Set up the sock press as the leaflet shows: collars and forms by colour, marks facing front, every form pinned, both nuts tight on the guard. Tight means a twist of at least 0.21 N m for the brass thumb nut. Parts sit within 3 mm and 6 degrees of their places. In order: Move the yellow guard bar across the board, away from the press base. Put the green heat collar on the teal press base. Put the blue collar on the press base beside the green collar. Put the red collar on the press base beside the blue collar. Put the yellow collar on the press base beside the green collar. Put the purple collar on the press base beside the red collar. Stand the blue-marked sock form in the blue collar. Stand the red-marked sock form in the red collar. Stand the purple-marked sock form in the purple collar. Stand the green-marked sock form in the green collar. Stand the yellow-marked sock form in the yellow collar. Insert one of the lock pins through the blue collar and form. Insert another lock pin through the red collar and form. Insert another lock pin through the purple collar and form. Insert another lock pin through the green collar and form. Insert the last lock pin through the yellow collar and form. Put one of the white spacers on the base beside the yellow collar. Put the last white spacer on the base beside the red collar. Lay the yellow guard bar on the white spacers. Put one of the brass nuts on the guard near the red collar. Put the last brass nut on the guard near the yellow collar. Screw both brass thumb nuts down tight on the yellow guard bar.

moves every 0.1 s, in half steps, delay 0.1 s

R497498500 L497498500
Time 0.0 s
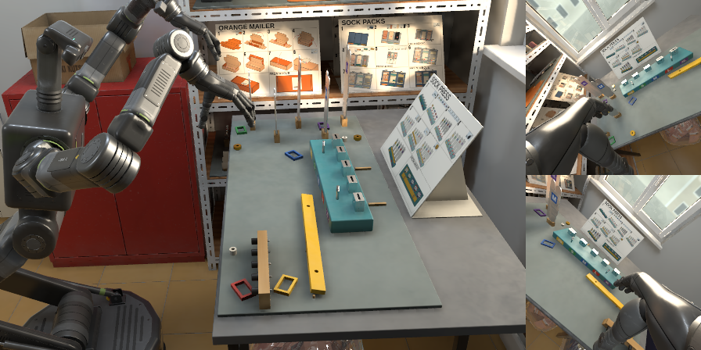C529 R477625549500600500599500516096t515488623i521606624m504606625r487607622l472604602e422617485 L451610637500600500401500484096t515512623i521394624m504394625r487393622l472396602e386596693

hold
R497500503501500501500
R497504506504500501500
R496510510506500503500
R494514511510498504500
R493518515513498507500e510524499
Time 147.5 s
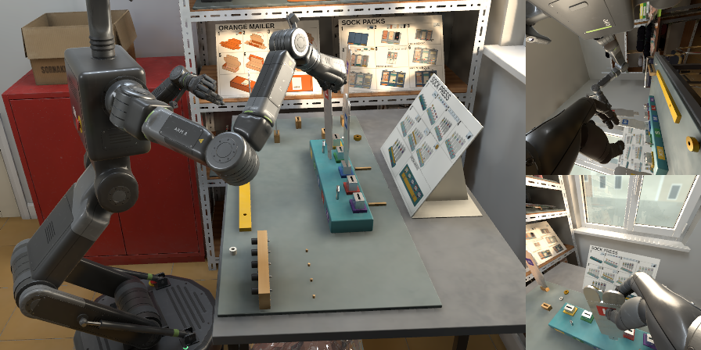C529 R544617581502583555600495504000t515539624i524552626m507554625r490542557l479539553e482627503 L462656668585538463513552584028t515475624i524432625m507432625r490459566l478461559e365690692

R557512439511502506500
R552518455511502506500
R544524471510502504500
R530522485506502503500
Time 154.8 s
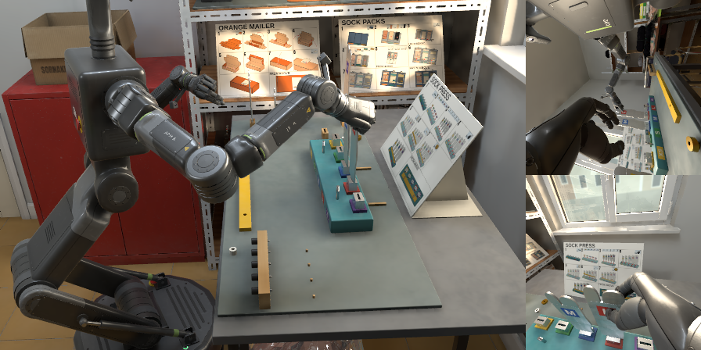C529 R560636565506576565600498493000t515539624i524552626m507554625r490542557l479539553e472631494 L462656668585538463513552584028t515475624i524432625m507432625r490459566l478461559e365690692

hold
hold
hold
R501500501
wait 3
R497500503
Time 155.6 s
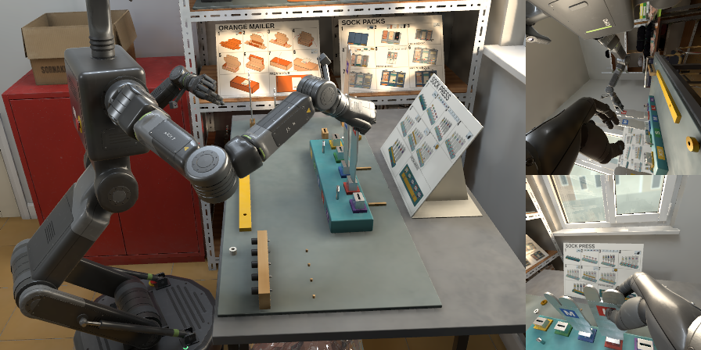C529 R560636565507576565600497493000t515539624i524552626m507554625r490542557l479539553e472631494 L462656668585538463513552584028t515475624i524432625m507432625r490459566l478461559e365690692

R496500501
hold
hold
hold
Rt502512496i498493498m500496498l500499501 L512480483500504506500
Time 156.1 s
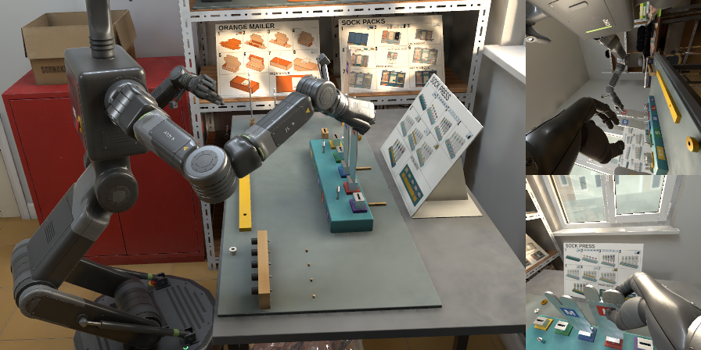C529 R560636565507576565600497493000t515539624i524552626m507554625r490542557l479539553e472631494 L462656668585538463513552584028t515475624i524432625m507432625r490459566l478461559e365690692

R500500503500502500500t500504499i499498499m500498499 L526460461501508513500
Rt500499500i500501500m500501500l500501500 L542440440501510518500
Rt500499500l500501500 L549432430501512521500
Rt500499499i501506501m500502500 L543436436500510520500
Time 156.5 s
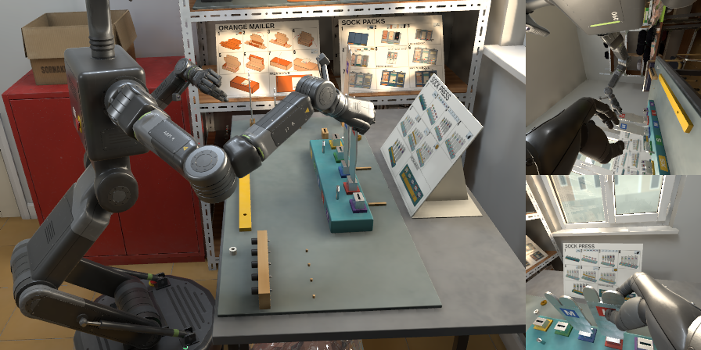C529 R560636565507576565600497492001t515536625i524552626m507554625r490542556l479539553e472631494 L467649660579545460513553584028t515475624i524432625m507432625r490459566l478461559e374688697

Rt500499499i500505500m500503500l501500500 L532448450501510516500
Rt500496499i500510500m500506500r500499501l501500501 L517470472
R496492499t500489500i500518498m500511501r500499504l501500504 L504486490500502503500
R497472483t500489500i500516498m500511500l500499503
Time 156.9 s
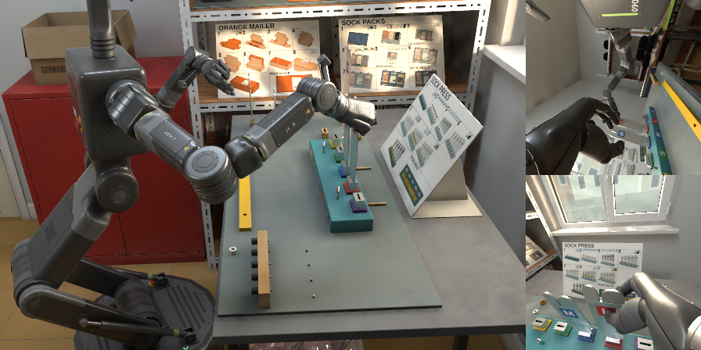C529 R560637565507576565600498492009t515533624i523557627m507559625r490542557l479539553e472631494 L473641651573553456513553584028t515475624i524432625m507432625r490459566l478461559e391682702

R499450465t500494500i500509499m500507500r500499507l500499503
R499434450t500498500l500500502
R496430448500498500500r500499504
R482432456496494499500r500500502l501500502
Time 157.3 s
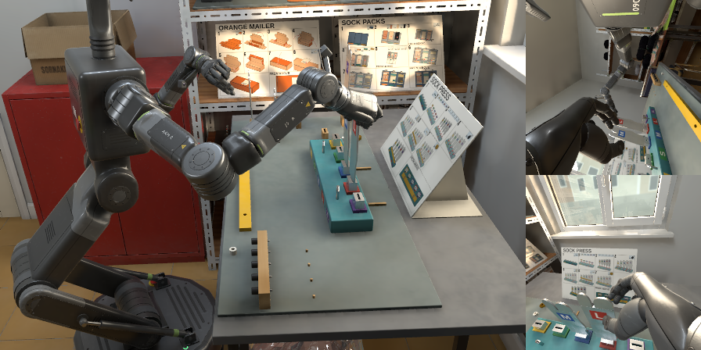C529 R560628558507576565600497492028t515525624i523569625m507568625r490540564l479539557e471628493 L473641651573553456512553584028t515475624i524432625m507432625r490459566l478461559e391682702

R464436474490490498500
R435464522480484497500l500500501
R414496570473478495500l500501501e493486493
R411532603472476494500
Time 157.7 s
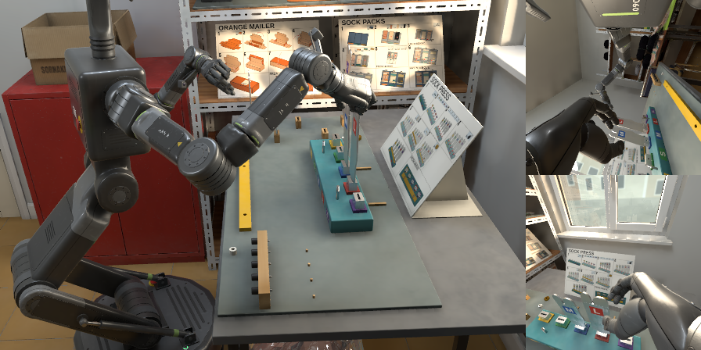C529 R552619556504581559600496499028t515525624i523569625m507568625r490540566l479538559e470625492 L473641651573553456512553584028t515475624i524432625m507432625r490459566l478461559e391682702

R418550613475476494500
R426562616479478495500
R426566616480478497500
R426560611482480495500
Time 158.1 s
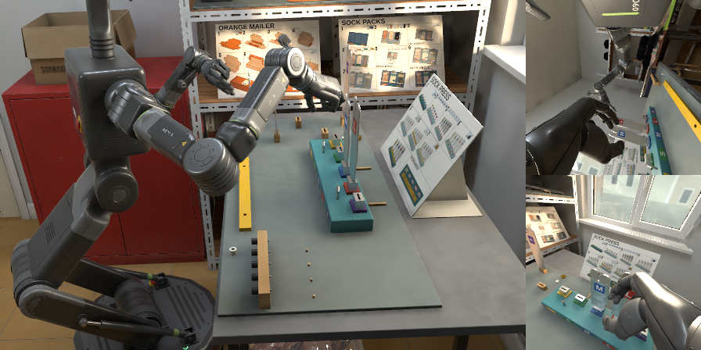C529 R537629577499589545599493515029t515525624i523569625m507568625r490540566l479539560e473626494 L473641651573553456512553584028t515475624i524432625m507432625r490459566l478461559e391682702

R428554604482480495500
R438540588486482497500 L499498501
R454530567489486500500
R474514539494492500500
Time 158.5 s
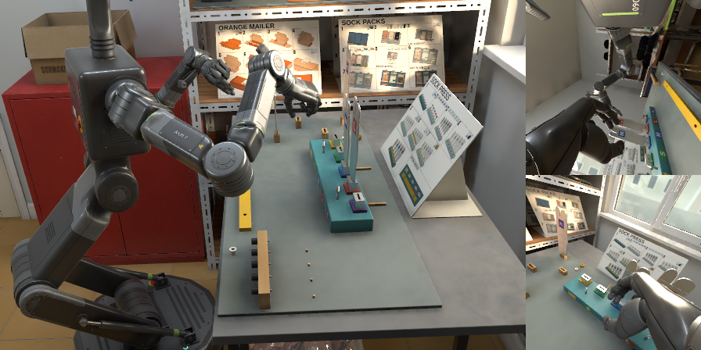C529 R525639594497594535596493528029t515525624i523569625m507568625r490540566l479539560e481633503 L473641651573553456512553584028t515475624i524432625m507432625r490459566l478461559e391682702

hold
hold
hold
hold
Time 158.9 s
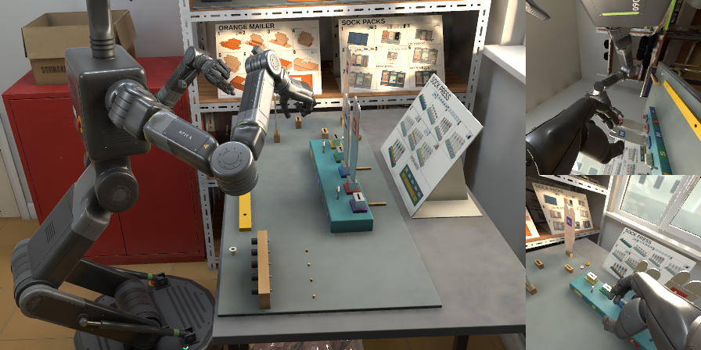C529 R522640598496594533595494530029t515525624i523569625m507568625r490540566l479539560e483635507 L473641651573553456512553584028t515475624i524432625m507432625r490459566l478461559e391682702

hold
B500500501
B500500510
B500500526
B500499544
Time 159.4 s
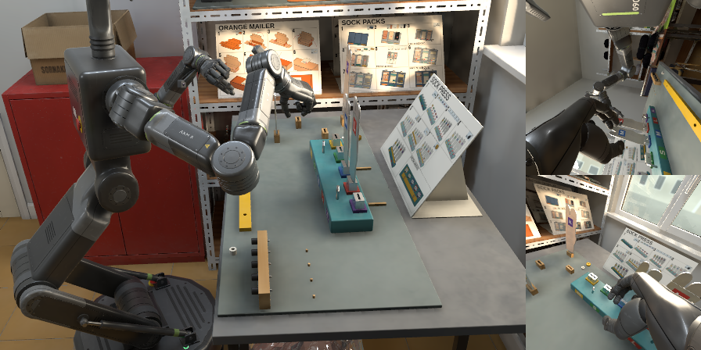C529 R523640600495594533595494532029t515525624i523569625m507568625r490540566l479539560e484635508 L472641652574553457511553584028t515475624i524432625m507432625r490459566l478461559e390682702

B500499557
B500500566
B500501566
B500500559
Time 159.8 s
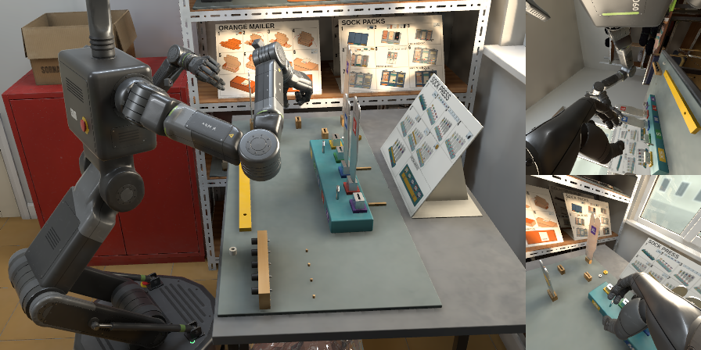C529 R521641622490594532588494547029t515525624i523569625m507568625r490540566l479539560e497635523 L463641665580553470497553585028t515475624i524432625m507432625r490459566l478461559e376682701

B500500548
B500500530
hold
hold
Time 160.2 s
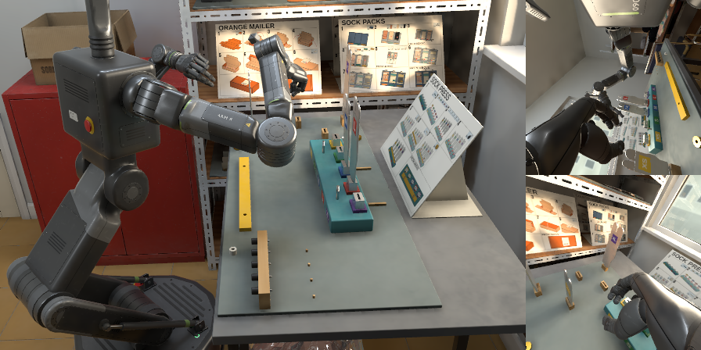C529 R518640638486594530582494557029t515525624i523569625m507568625r490540566l479539560e507635539 L455641674583552480487553584028t515475624i524432625m507432625r490459566l478461559e362682698

hold
hold
hold
R521506519506506503500t500499500i500501500m499501500 L507494510497492508500i500499500m500499500
R548514537514514506500t500500501i501500500 L518488519493484518500
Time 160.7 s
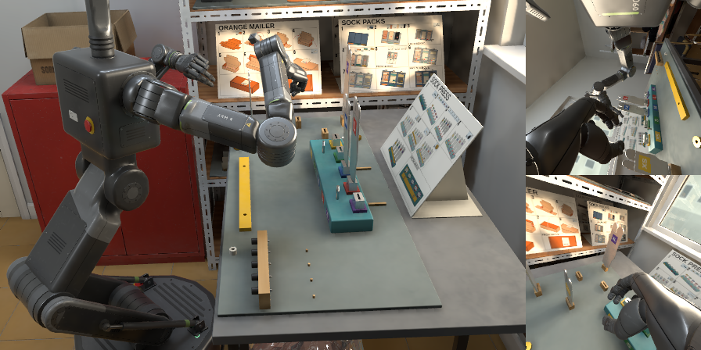C529 R518640637486594531582494557029t515525624i523569625m507568625r490540566l479539560e507635539 L455641674583553480487553584028t515475624i524432625m507432625r490459566l478461559e362682698

R577526562522522512500 L532480530487472530500
R595532575530528513500 L542476537483466537500
R605538582531532515500 L545474543481462541500
R609538584534534515500t500500499 L546474544480460542500
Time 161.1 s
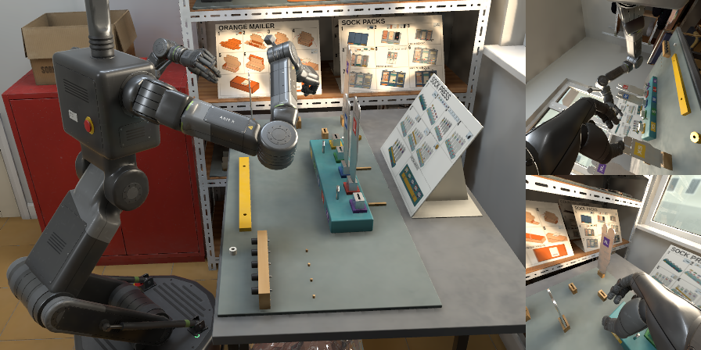C529 R530644647485589543588493546029t515525625i524569625m506569625r490540566l479539560e508640545 L460639679575565487466555576029t515475624i524431625m507431625r490459566l478461559e366676704

R609538586534534515500 L546474544480460542500
R608538585534534515500 L546472542481460541500
R606536586534534515500e493532590 L546472542482460542500
R606534586534534515500e492522597 L546474544482460542500
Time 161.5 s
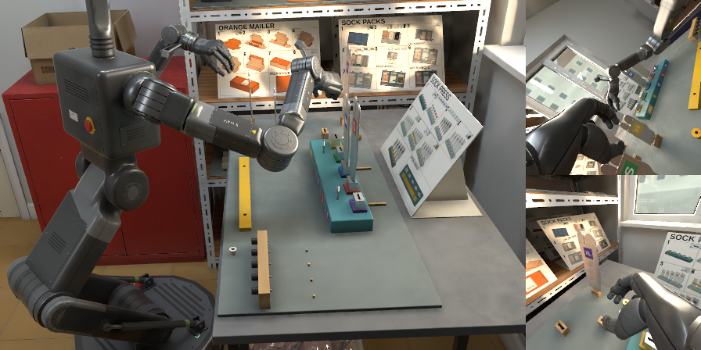C529 R551652664487576564597495525029t515525624i524569625m506569625r490540566l479539560e507649560 L469635688557582495434549557029t515475624i524431625m507431625r490459566l478461559e377665712

R601532586531532512500e489512606 L546474544480460542500
R588530585527530510500e484504610 L546476544480460542500
R555518583520520506500e486490603 L547474543481462541500
R524506580 L546476544482462542500
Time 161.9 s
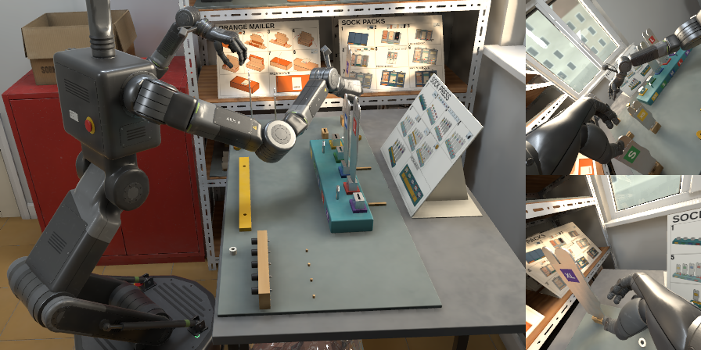C529 R571658681495561579600501505029t515525624i524569625m506569625r490540566l479539560e505652579 L477631696533594495411532531029t515475624i524431625m507431625r490459566l478461559e389651715

R503496575 L546476544482462542500
R496496565 L542484540484464538500
R495494541500502500500 L531512526488474525500
R497496517 L515546507494486514500
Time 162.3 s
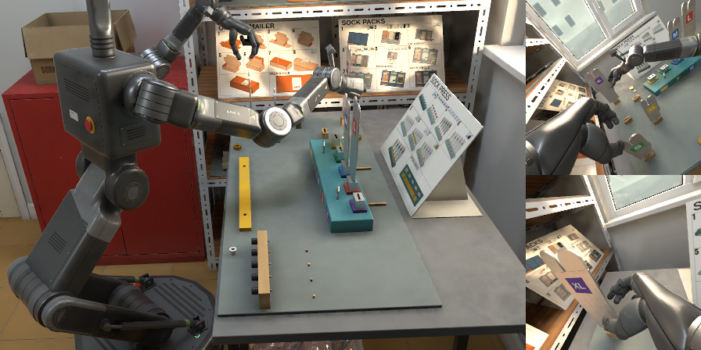C529 R575659695497557582600502502029t515525624i524569625m506569625r490540566l479539560e503648594 L486628704508599488400508505029t515475624i524431625m507431625r490459566l478461559e401635714

L503568494
L497570489
L496568490
L497560491
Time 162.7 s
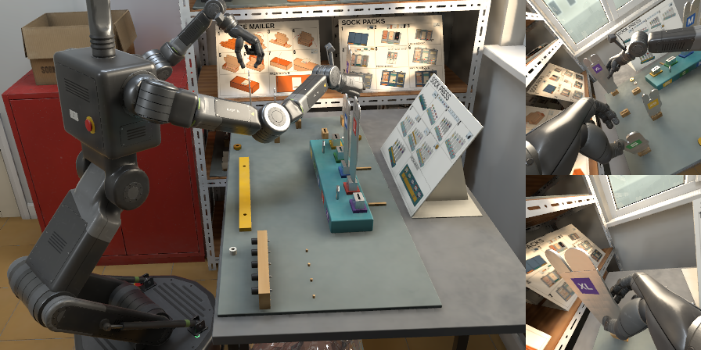C529 R575659697498557582600503501029t515525624i524569625m506569625r490540566l479539560e503647596 L488639705502599486400502499029t515475624i524431625m507431625r490459566l478461559e402639713

L497538494
hold
L499500499
hold
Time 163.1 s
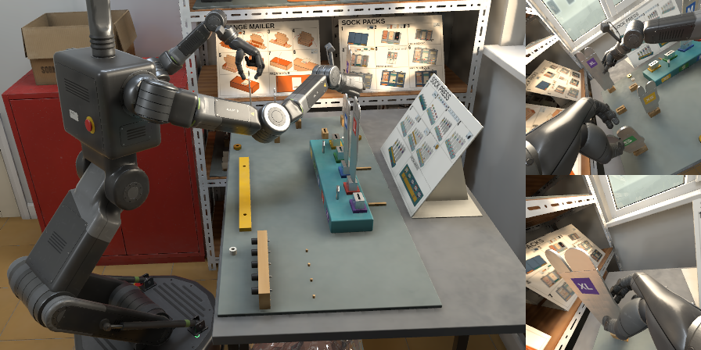C529 R575659697498557582600503501029t515525624i524569625m506569625r490540566l479539560e503647596 L488647703502599486400502499029t515475624i524431625m507431625r490459566l478461559e399645712

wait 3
R496496499 L494496500
hold
R496496499
L497498500
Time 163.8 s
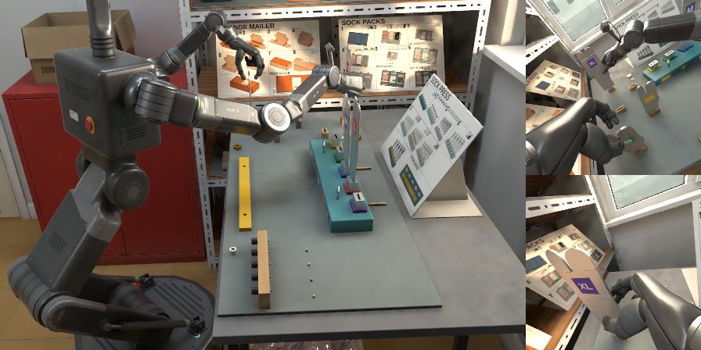C529 R574659697498557582600503501029t515525624i524569625m506569625r490540566l479539560e503647596 L487647703502599486400502499029t515475624i524431625m507431625r490459566l478461559e399645712

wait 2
R497496506t500504500i500496500m500496500
R497498508
R496498513i500496500m500496500
R497500511t500503500i500496500m500496500
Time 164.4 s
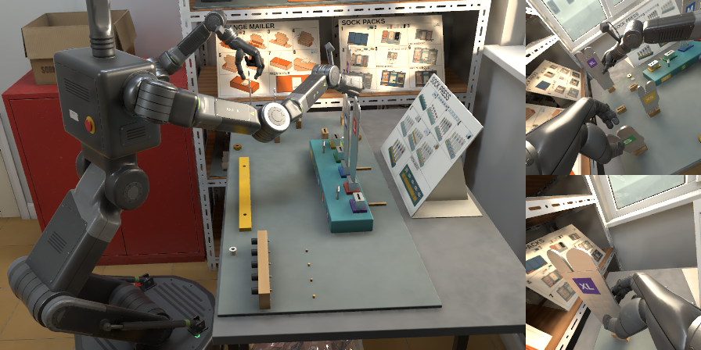C529 R574659698498557582600503501024t515527624i524566625m506566625r490540566l479539560e502646597 L487647704502599486400502499029t515475624i524431625m507431625r490459566l478461559e399645712

R497496511t500503500i500496500m500496500
Rt500503500i500495500m500496500
R497496503t500503500i499495500m500496500
Rt500503500i499495500m500496500
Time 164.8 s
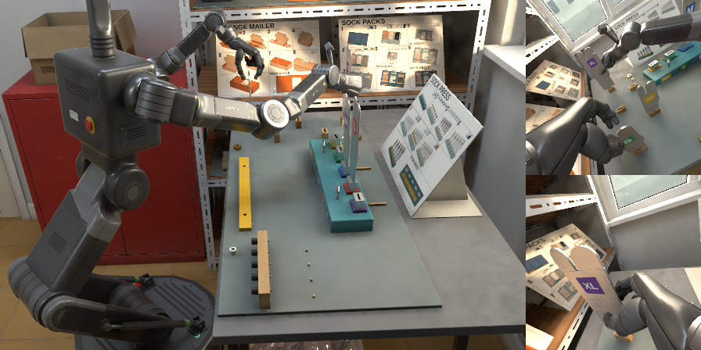C529 R574659700498557582600503501017t515530624i524562625m506562625r490540566l479539560e502645599 L487647704502599486400502499029t515475624i524431625m507431625r490459566l478461559e399645712

Rt500503500i500495500m500496500
Rt500503500i500495500m500496500
Rt500503500i500495500m500496500
Rt500504500i500495500m500496500
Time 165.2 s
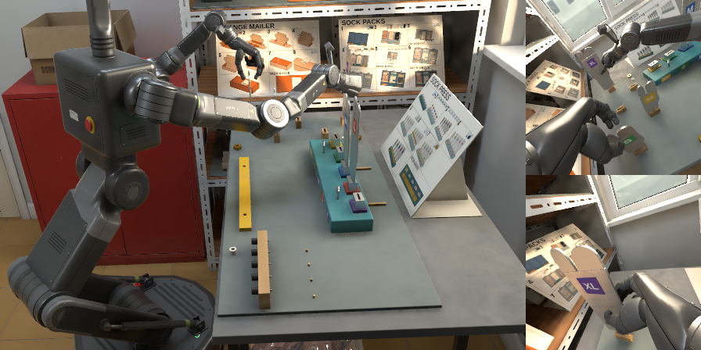C529 R574659700498557582600503501008t515534624i524556625m506557625r490540566l479539560e502645600 L487647704502599486400502499029t515475624i524431625m507431625r490459566l478461559e399645712

Rm500496500
Rt499500500i500498499m501500500
Rt500506498i499496498m500498498r500500499l500500499
Rt501513495i498494497m500496497r500500497l500500497
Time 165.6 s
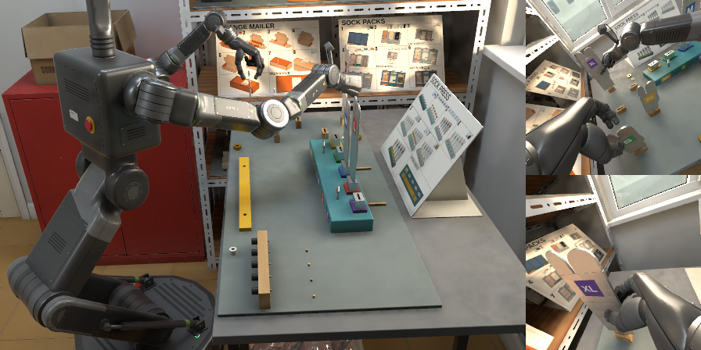C529 R574659700498557582600503501002t515535625i524552626m506553625r490540566l479539560e502645600 L487647704502599486400502499029t515475624i524431625m507431625r490459566l478461559e399645712

Rt502516494i498493497m499494497l501500497
Rt502514495r500500497
Rt502514495i498492497r500500497l501501498
Rl500500498
Rr500500497l500500498
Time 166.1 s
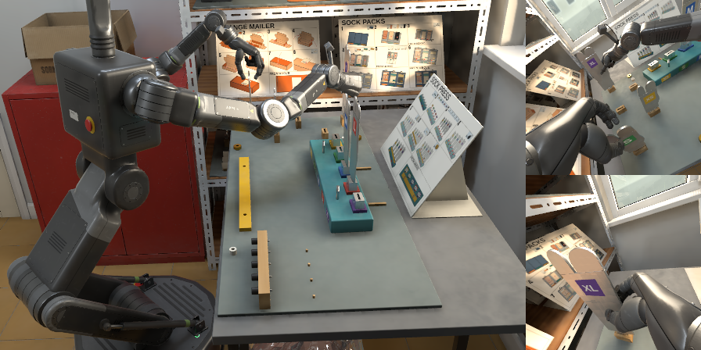C529 R574659700498557582600503501000t515537624i524551625m506552624r490540561l479540556e502645600 L487647704502599486400502499029t515475624i524431625m507431625r490459566l478461559e399645712

Rr500500497l500500498
hold
Rr500501498l500501498
hold
hold
Rr500501499l501499501
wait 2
Rl501499501
hold
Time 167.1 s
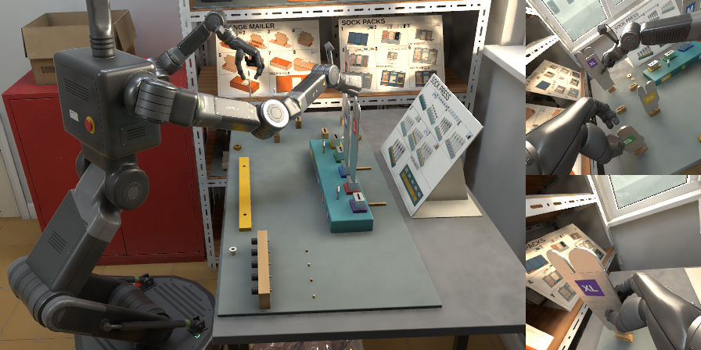C529 R574659700498557582600503501000t515537624i524551625m506552624r491542557l480539554e502645600 L487647704502599486400502499029t515475624i524431625m507431625r490459566l478461559e399645712

Rl501499501
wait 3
L496502499t500495500i500504500m500505500
L497508497501498499500
L496512496t500495500i500504500m500505500
L496512496t500496500i500504500m500505500
L497508497t500496500i500504500m500505500
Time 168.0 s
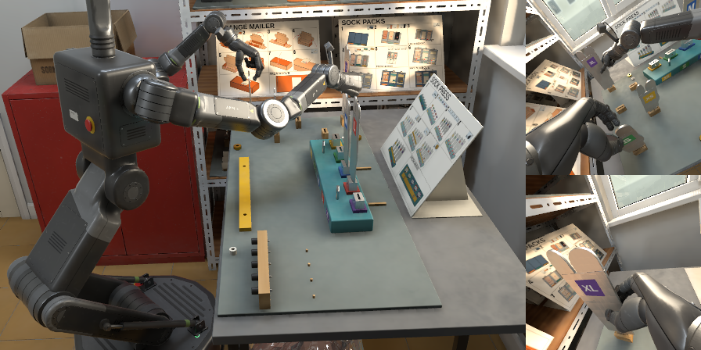C529 R574659700498557582600503501000t515537624i524551625m506552624r491542557l480538554e502645600 L487648703502599486400502498021t515471624i524434625m507435625r490459566l478461559e399646712

L499506499t500496500i500504500m500505500
L499502499t500496500i500504500m500505500
Lt500496500i500504500m500505500
Lt499496500i500504500m500506500
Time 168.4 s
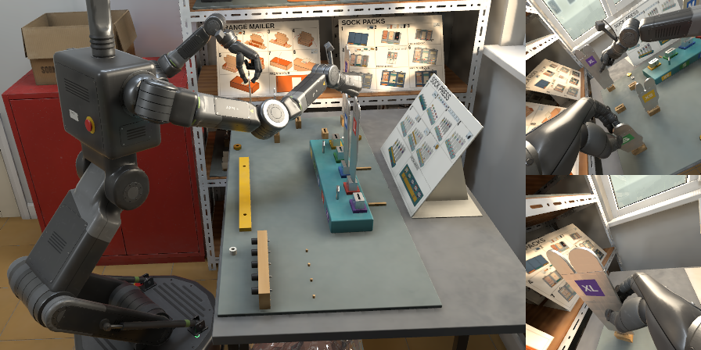C529 R574659700498557582600503501000t515537624i524551625m506552624r491542557l480538554e502645600 L487650703503599486400502498010t516466624i524440625m507442626r490459566l478461559e398648712

Lt499496500i500504500m500506500
Lt500495500i500505500
Lt500500499i500505500m500500499
Lt500500499i500505500
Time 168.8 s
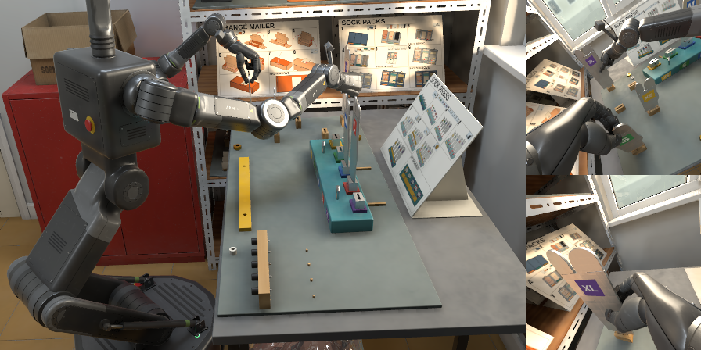C529 R574659700498557582600503501000t515537624i524551625m506552624r491542557l480538554e502645600 L487650703503599486400503498002t515463625i524445625m507447626r490459566l478461559e398648712

Lt500492498i499501499m499506498
Lt501484496i499503498m499508497r500500498l501499498
Lt502480493i498505497m499510496r500500497l501499497
Lt502482493
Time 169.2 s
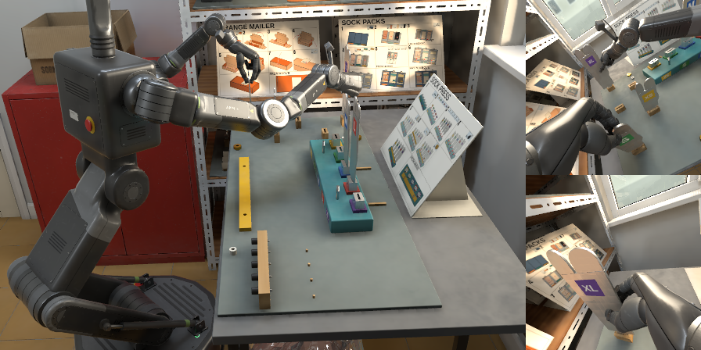C529 R574659700498557582600503501000t515537624i524551625m506552624r491542557l480538554e502645600 L487650703503599486400502498000t515462625i523446625m506447626r490459565l479461559e398648712

Li498507497r500500497l501500497
Lm499510495r500500497
Lm499507496l501501498
Lt502483494
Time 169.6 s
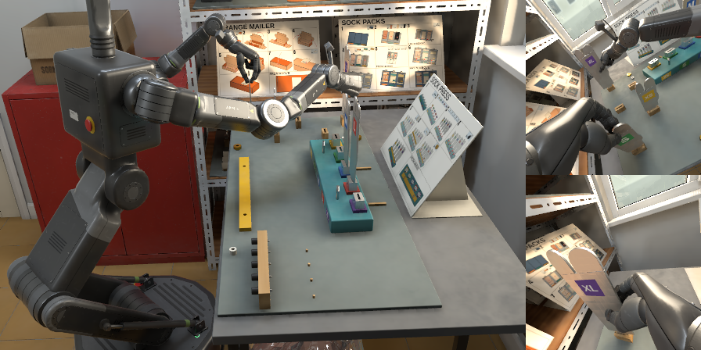C529 R574659700498557582600503501000t515537624i524551625m506552624r491542557l480538554e502645600 L487650703503599486400503498000t515461624i523447625m507447626r491459561l479461555e398648712

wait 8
R497474500 L497474500
R496452499 L497452500
R493432496501500499500 L497434497
R486432486 L496438496
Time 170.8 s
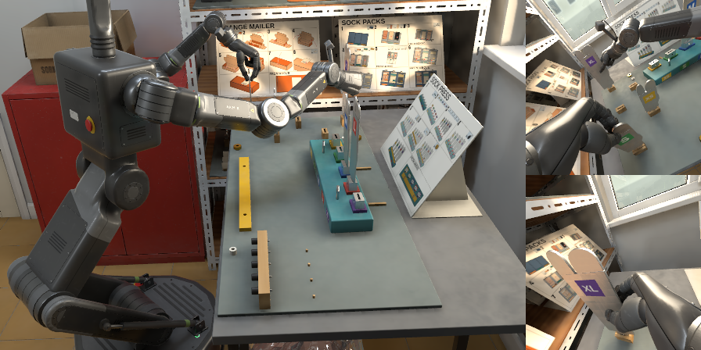C529 R574656701498558582600503501000t515537624i524551625m506552624r491542557l480538554e502644600 L487647703503599486400502498000t515460624i523446625m506447626r491459560l480461554e399645712

R465446461501494499500 L493456493500502500500
R443464436500488500500e518534415 L492478489
R425482411500484500500e517546389 L486490477500506500500
R415482401500482500500e512540380 L482490464500510500500
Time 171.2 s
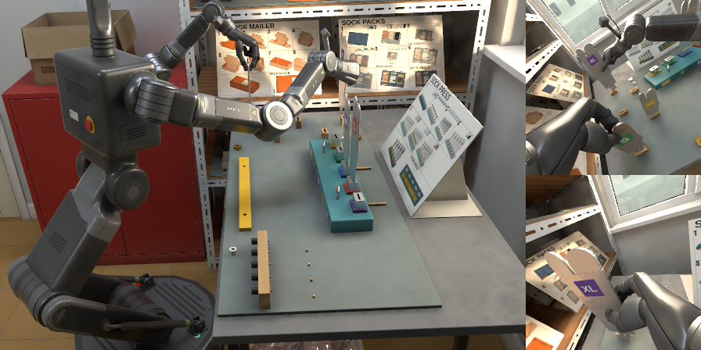C529 R571647696497557582600502503000t515537624i524551625m506552624r491542557l480538554e505646592 L487639703503599486400502498000t515460624i523446625m506447626r491459560l480461554e401641713

R410480395500482500500e505532378 L474488447500514500500
R408478397500482500500e500520380 L468486439500516500500
R410480398499480501500 L466486433500518500500
R410480398499480501500 L466484436500518500500e494492506
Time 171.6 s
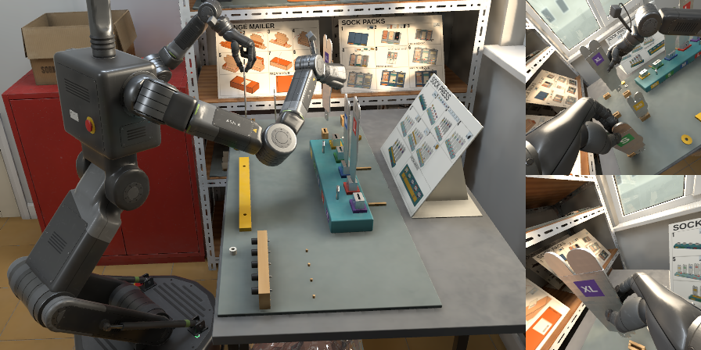C529 R553643676488557581599502514000t515537624i524551625m506552624r491542557l480538554e506653569 L483637693502599486400502506000t515460624i523446625m506447626r491459560l480461554e401642712

R410480398501480501500 L471488444500516500500e494490508
R411482400501482501500 L475488457500512500500e496490507
R414482403500482500500 L483492471500508500500
R421482410499482501500 L489494483
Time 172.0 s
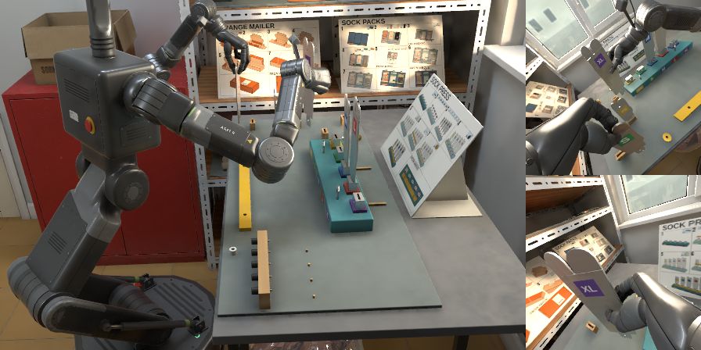C529 R536640657479557579597502525000t515537624i524551625m506552624r491542557l480538554e503652546 L477635683500599487401502517000t515460624i523446625m506447626r491459560l480461554e401641713

R433484426499484501500 L494496494500502500500
R450488446499488501500 L496498499
R469490471
hold
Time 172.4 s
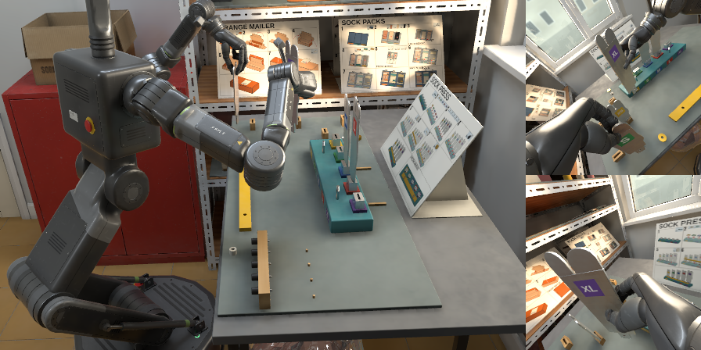C529 R523638642471558577594502534000t515537624i524551625m506552624r491542557l480538554e498644527 L476634680500599487402502519000t515460624i523446625m506447626r491459560l480461554e401641713

R496496499
hold
hold
B500499497
